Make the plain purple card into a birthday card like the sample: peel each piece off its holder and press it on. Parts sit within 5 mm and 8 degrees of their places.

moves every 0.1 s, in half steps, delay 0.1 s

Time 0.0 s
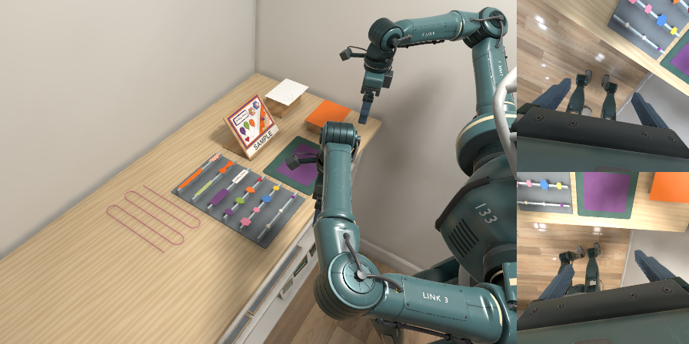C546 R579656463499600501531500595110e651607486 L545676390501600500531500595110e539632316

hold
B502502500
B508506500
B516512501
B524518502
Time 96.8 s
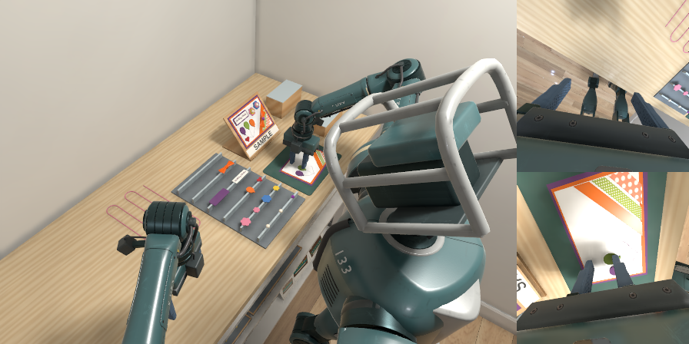C546 R541728483500600500585500447034e603633466 L470676337501600500529500596110e472635264

R500514500
hold
hold
R500488500
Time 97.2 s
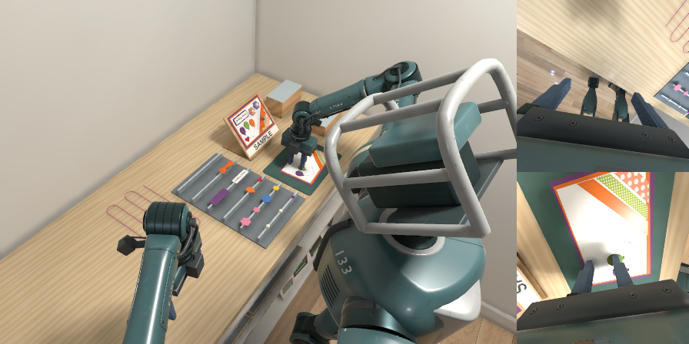C546 R540729483500600500585500447035e602635467 L471676337501600500529500596110e472635264

R496468497500500500508
R476456481
R454460459500502500500
R437474444
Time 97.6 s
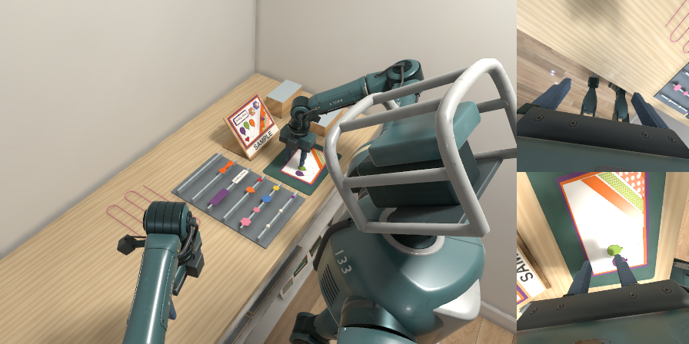C546 R537723480500600500585500447043e603634466 L471676337501600500529500596110e472635264

R427488438500502500500
R422494434500504500500
R422496434
R422498434
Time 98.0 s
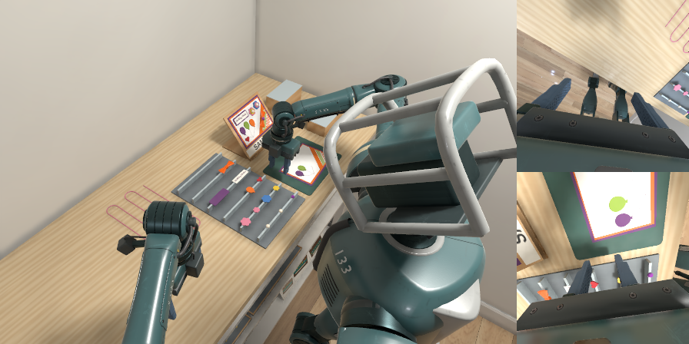C546 R522720467500600500583500445043e597647470 L471676337501600500529500596110e472635264

R425500434500502500500e427590500
R429502439503504501500
R436502446
R453502460500502500500
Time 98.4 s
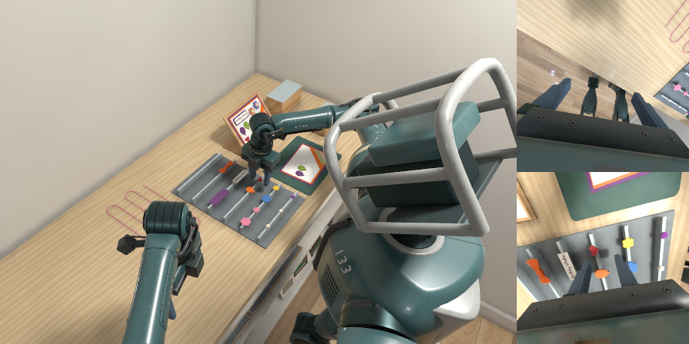C546 R507720453500600500582500443043e582666469 L470676337501600500529500596110e472635264

R472500474
R489500488
hold
hold
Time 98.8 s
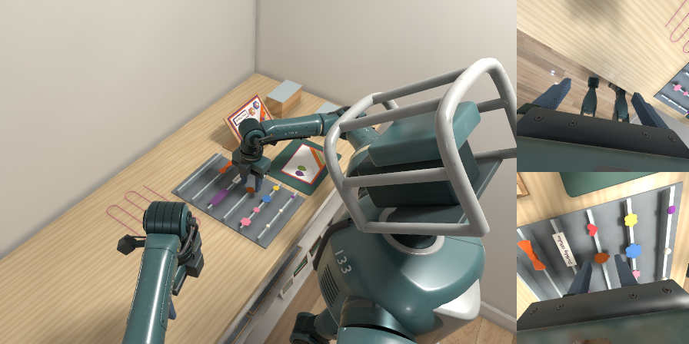C546 R501721448500600500581500442043e573672468 L471676337501600500529500596110e472635264

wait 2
R499512503
R499524503
R498526501
R500516500
R500508500
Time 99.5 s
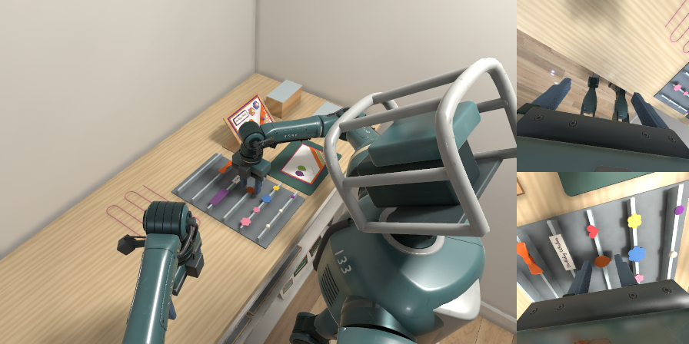C546 R501724449500600500582500442043e574673467 L470676337501600500529500596110e472635264

hold
hold
R500500500500500500484
hold
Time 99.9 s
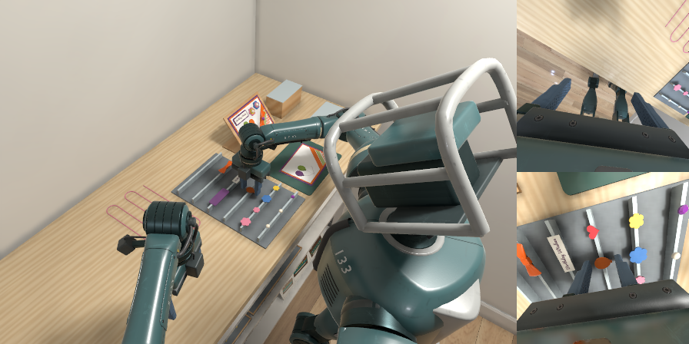C546 R501725449500600500582500442043e574673467 L470676337501600500529500596110e472635264

hold
hold
hold
hold
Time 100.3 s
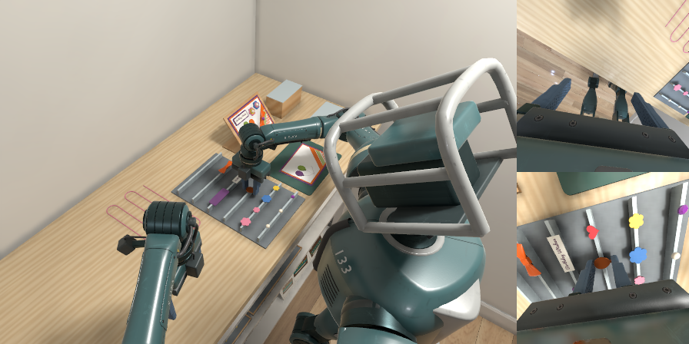C546 R501725449500600500582500442030e574673467 L470676337501600500529500596110e472635264

R502498499496500505500
R504492500492500507500
R516480507493500504500
R530470520
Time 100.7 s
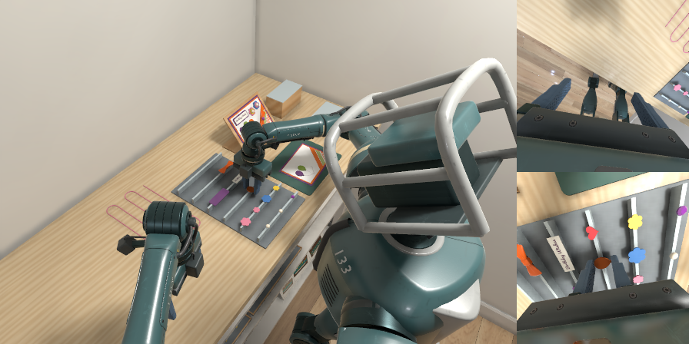C546 R502724449497600497582500442030e576672468 L471676337501600500529500596110e472635264

R554478539500498500500
R574492555502496499500
R584502561
R585504563501498497500
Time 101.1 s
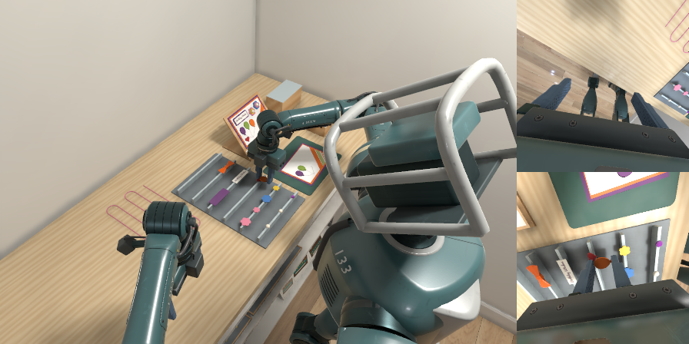C546 R514720458497600497583501444030e587661470 L471676337501600500529500596110e472635264

R585506563501498497500
R586508564503498498500
R586510564503498498500
R585512563502498499500e530432476
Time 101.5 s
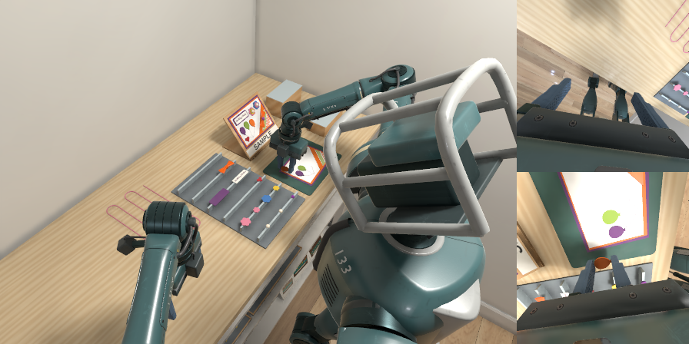C546 R532722472499600499584500446030e600638468 L470676337501600500529500596110e472635264

R579514559502498499500
R570518552502498499500
R550520536
R530516522
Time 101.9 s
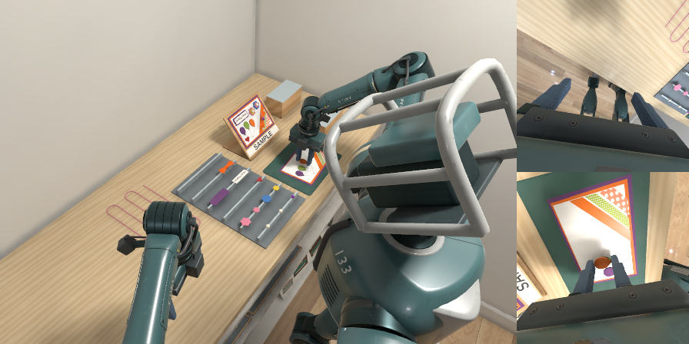C546 R548725484500600500585500447030e605627464 L471676337501600500529500596110e472635264

R512510509
R504504503
hold
hold
hold
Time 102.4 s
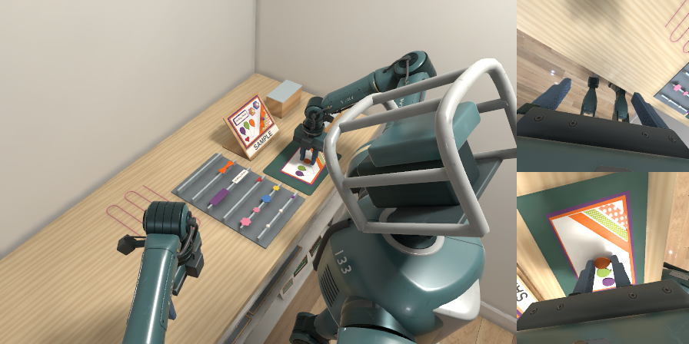C546 R550727486500600500585500447030e606626463 L470676337501600500529500596110e472635264

R502508499
R503516496
R502516499
R500510500
R500506500
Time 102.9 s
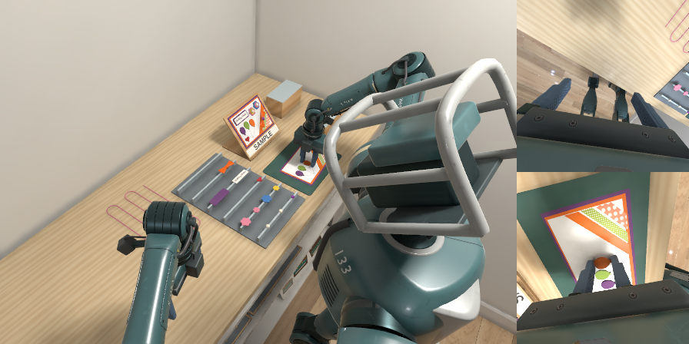C546 R550729485500600500585500447030e605627464 L471676337501600500529500596110e472635264

R500502500500498500510
R500500500500498500504
R500498500500500500500
R500492500
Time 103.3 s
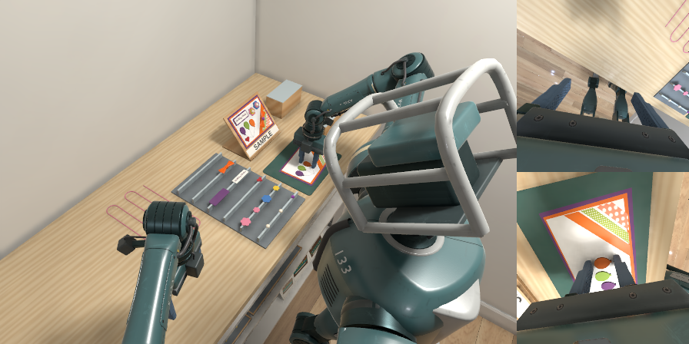C546 R550730485500600500585500448038e605628464 L471676337501600500529500596110e472635264

R497486502
R482490512
R468498520
R475510516
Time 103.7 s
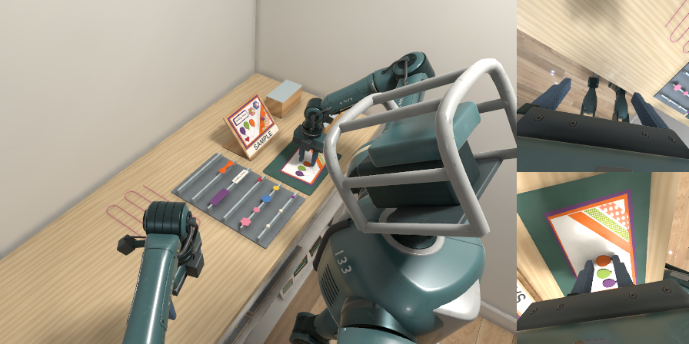C546 R549728486500600500585500448034e605628464 L471676337501600500529500596110e472635264

R490518506
R500514500
hold
hold
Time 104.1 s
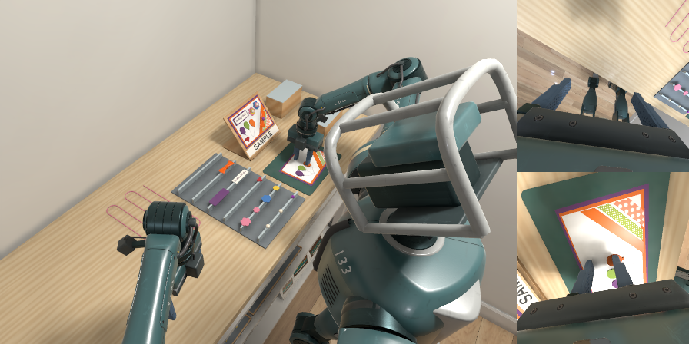C546 R546729488500600500585500448034e603632466 L471676337501600500529500596110e472635264

R500488500
R495468496500500500495
R470456480
R444462458500502500500
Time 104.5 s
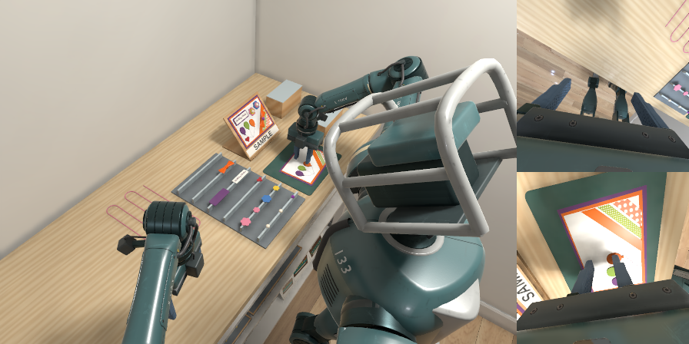C546 R545726488500600500585500448030e604630465 L471676337501600500529500596110e472635264

R425476443500504500500
R417488436500504500500
R411494435500504500500
R411496435500504500500
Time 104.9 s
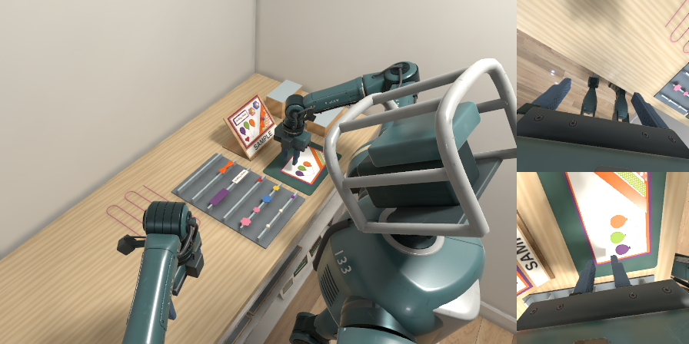C546 R531721477500600500584500446030e600638468 L470676337501600500529500596110e472635264

R415498437
R422498443501502502500
R443500459501502502500
R463502475500502500500
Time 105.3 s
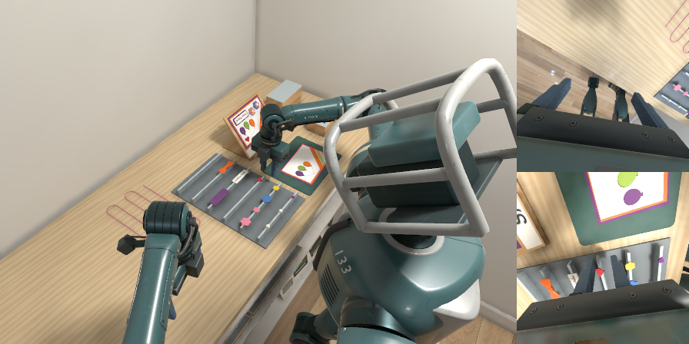C546 R514720464500600500582500443030e589660470 L470676337501600500529500596110e472635264

R483502489
hold
hold
hold
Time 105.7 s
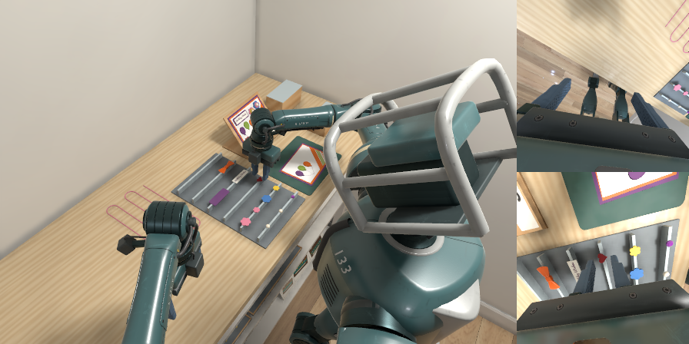C546 R509720460500600500582500442030e583666469 L471676337501600500529500596110e472635264

hold
R500512500
R499522498
R499524498
R500518500
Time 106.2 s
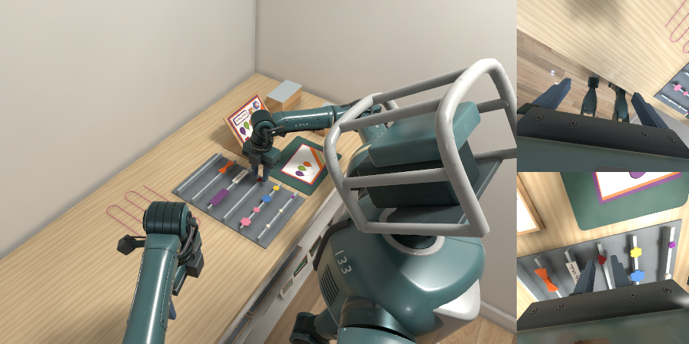C546 R509723460500600500582500442030e583667469 L471676337501600500529500596110e472635264

hold
R500502500
hold
R500500500500500500484
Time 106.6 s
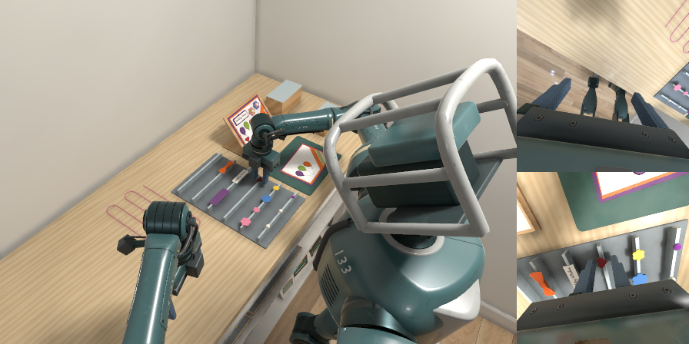C546 R509725460500600500582500442030e583668469 L471676337501600500529500596110e472635264

hold
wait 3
R500500500500500500496
hold
hold
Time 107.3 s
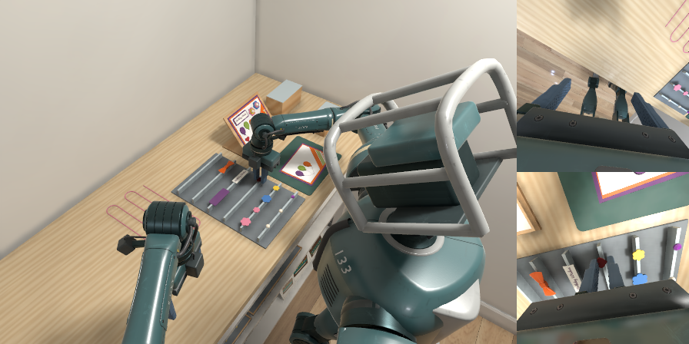C546 R509725460500600500582500442017e583668469 L471676337501600500529500596110e472635264

R502496499496500505500
R506492499492500507500
R522480502
R542472506498498501500
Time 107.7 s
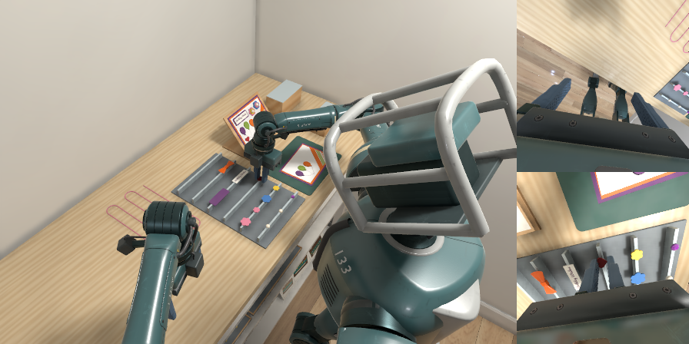C546 R510724460497600496582500442017e585666469 L471676337501600500529500596110e472635264

R571480513502496499500
R599496518503496496500
R612508520503496496500e564354478
R611514518501496497500
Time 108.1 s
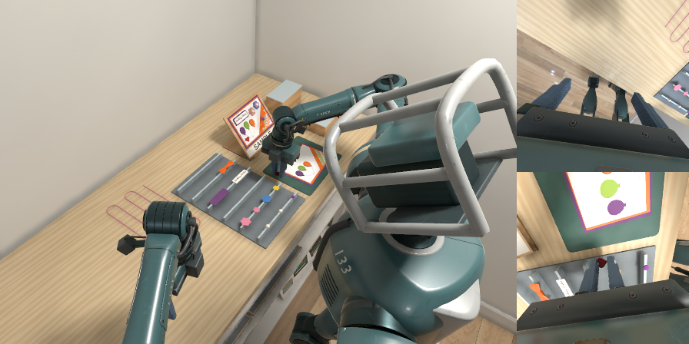C546 R526721463498600499584501445017e597646470 L471676337501600500529500596110e472635264

R602520519501496497500
R593522519
R567522513502498499500
R541518507
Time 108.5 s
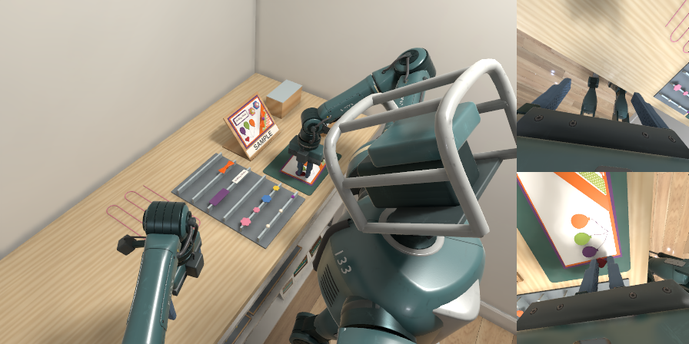C546 R547725468500600499585500447017e605624463 L471676337501600500529500596110e472635264

R520512503
hold
R500500500
hold
hold
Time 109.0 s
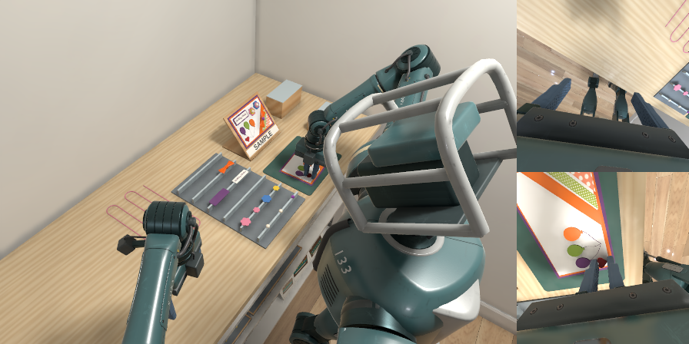C546 R550727468500600500585500448017e605621462 L471676337501600500529500596110e472635264

hold
R500506500
R498514501
R498514501
R498510501
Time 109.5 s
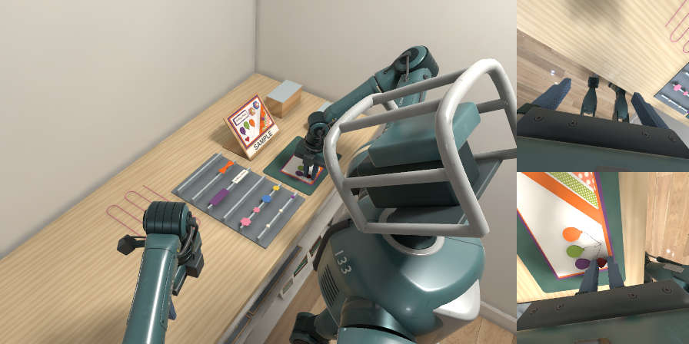C546 R550729468500600500585500448017e605622462 L471676337501600500529500596110e472635264

R500504500
R500502500500500500510
R500502500500500500504
hold
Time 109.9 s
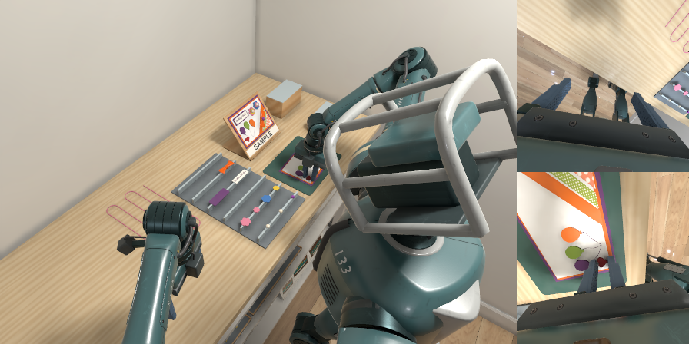C546 R550730468500600500585500448024e605623463 L471676337501600500529500596110e472635264

R500500500
R500498500
R500492500
R502486499
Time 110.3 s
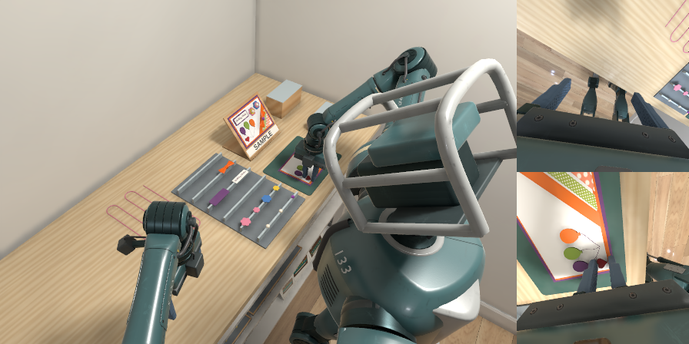C546 R550730468500600500585500448021e605623463 L470676337501600500529500596110e472635264

R514488492
R524496485
R518510488
R507518496
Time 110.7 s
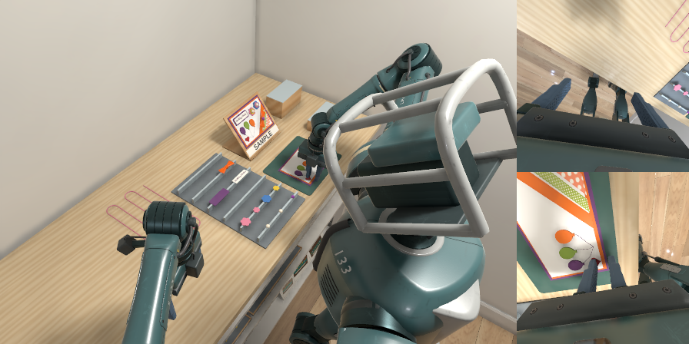C546 R553728466500600500585500448021e606620461 L471676337501600500529500596110e472635264

R500516500
hold
hold
hold
R500486500
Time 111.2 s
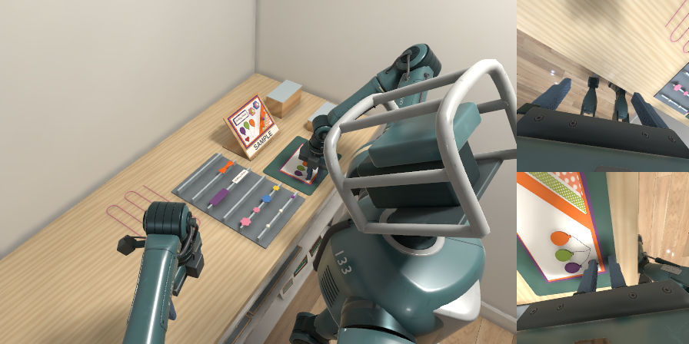C546 R553730466500600500585500448021e605621462 L471676337501600500529500596110e472635264

R495464498500502500517
R464454488500502500500
R433460478
R409474468
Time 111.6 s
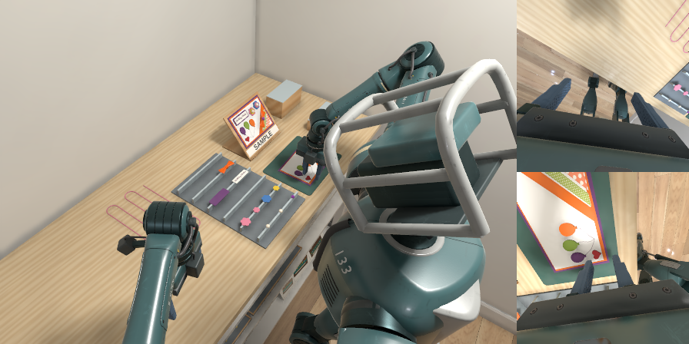C546 R549723464500600500585500447038e606618460 L471676337501600500529500596110e472635264

R396486466499502498500
R394494465
R391498464
R391500464501502502500e425684514
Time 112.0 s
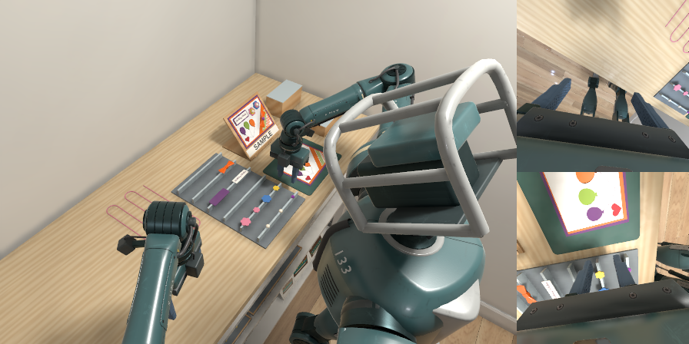C546 R527720457500600499584499446038e599638468 L470676337501600500529500596110e472635264

R389500465e403666494
R388500464503500501500
R390502463503502501500
R392502462
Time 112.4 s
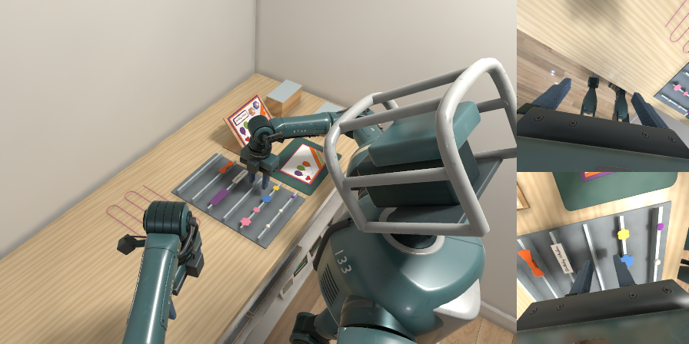C546 R505720449500600500583500444038e580672468 L470676337501600500529500596110e472635264

R392502462e384534468
R395500464500502500500e394510470
R405500468501502502500
R429500475
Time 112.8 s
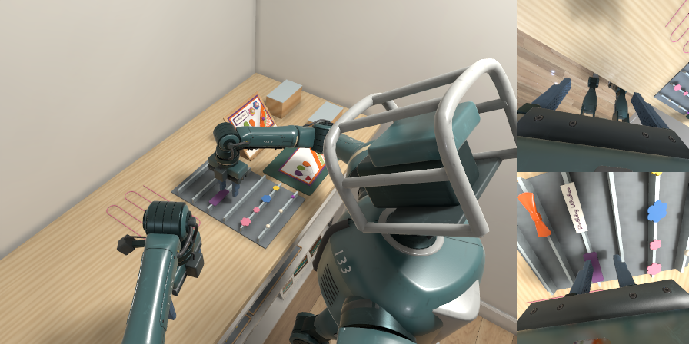C546 R482720441501600499582499442038e556681461 L470676337501600500529500596110e472635264

R457502485501500502500
R481502495
hold
hold
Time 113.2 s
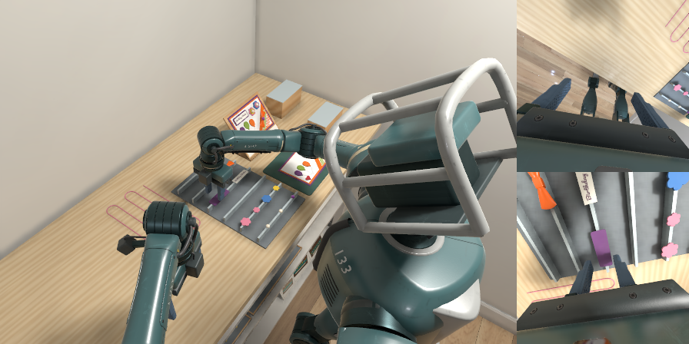C546 R474720438500600500582500442038e545681456 L471676337501600500529500596110e472635264

hold
R500500500
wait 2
R501516497
R503528494500502500500
R503528496
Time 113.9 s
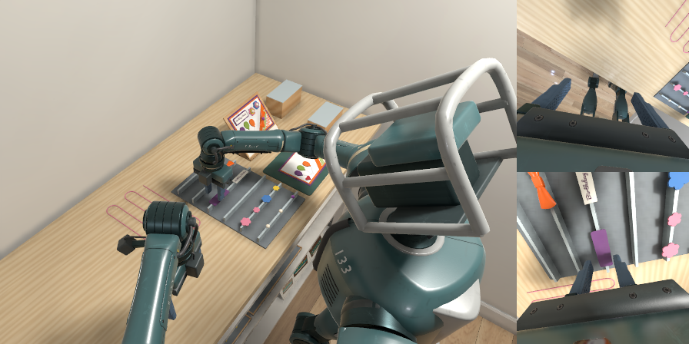C546 R474721438500600500582500442038e546681456 L471676337501600500529500596110e472635264

R502518499
R500510500
hold
hold
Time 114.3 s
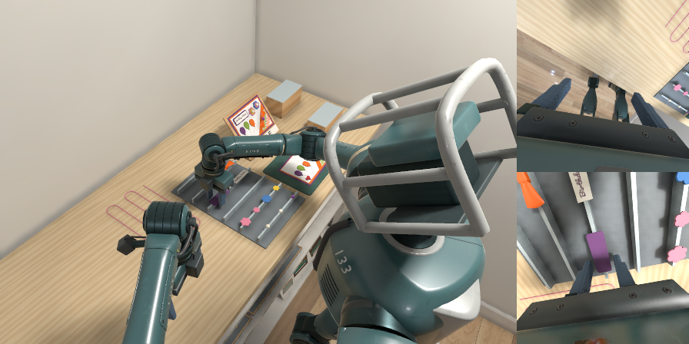C546 R475726438500600500581500442038e547683456 L470676337501600500529500596110e472635264

R500500500500500500484
hold
hold
hold
hold
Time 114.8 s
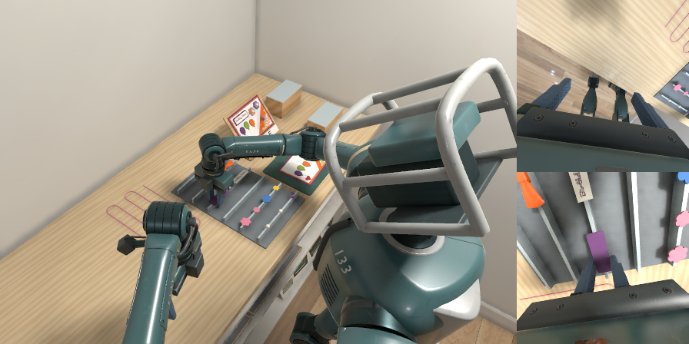C546 R475726438500600500581500442027e547683456 L470676337501600500529500596110e472635264

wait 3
R502496499495500503500
R504490500491500505500
R517478509
R531470519498498501500
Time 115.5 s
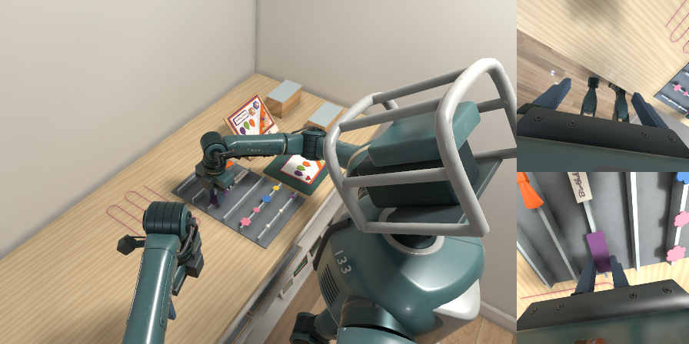C546 R475725437498600497581500442026e548683456 L470676337501600500529500596110e472635264

R555478538500496500500
R578492555
R590500562501498497500
R590502562501498497500
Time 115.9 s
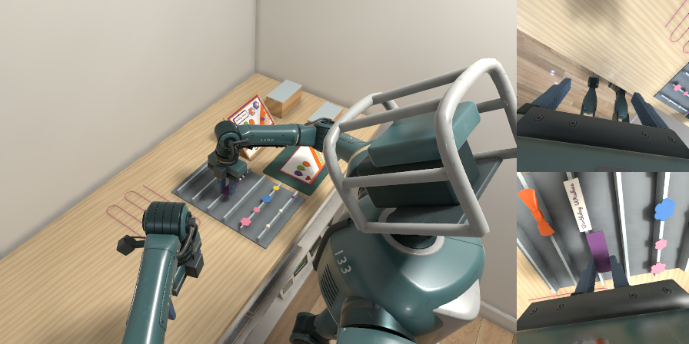C546 R486721445497600497582500443026e559679463 L470676337501600500529500596110e472635264

R589502561501496497500
R589502561
R589502561502498499500
R589502561502498499500
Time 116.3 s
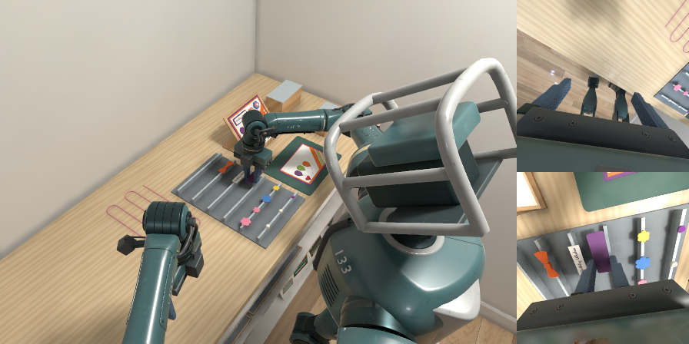C546 R505721458498600498584500445026e580669469 L470676337501600500529500596110e472635263

R589506561501498497500
R587512562501498497500
R582518557
R574522551502498499500
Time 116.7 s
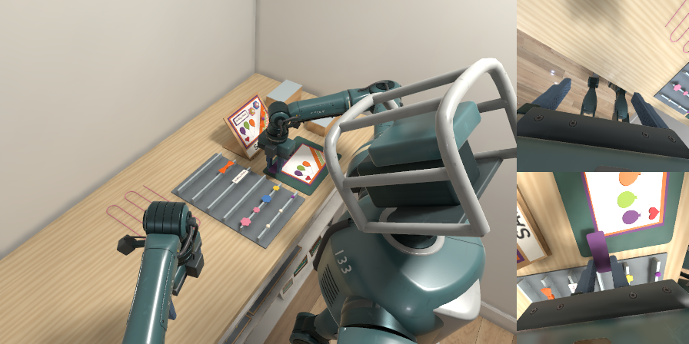C546 R523722471500600499585500447026e596648470 L471676337501600500529500596110e472635263

R553522537
R531518524
R515510510
hold
